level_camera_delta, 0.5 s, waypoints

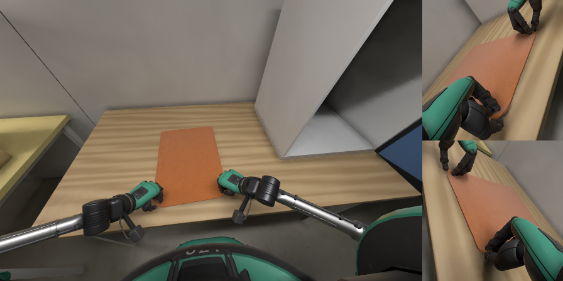R 53 557 221, -8 99 7, -73 -10 67, 0, tips 15 35 125, 20 48 125, 4 51 125, -13 47 122, -28 49 109. L -197 557 182, 4 100 7, -50 8 -86, 14, tips 15 -20 124, 21 -47 124, 4 -52 126, -13 -47 122, -28 -50 110. Base. Head -6 46. Camera 1374, 0 75 66, 100 -1 0

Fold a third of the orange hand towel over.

R498501502500500500500t504530486i499484493m501493496r500501500l500501500 L500503503500500499486t503465490i498514493m501513495r500500500l500500500 B500500500
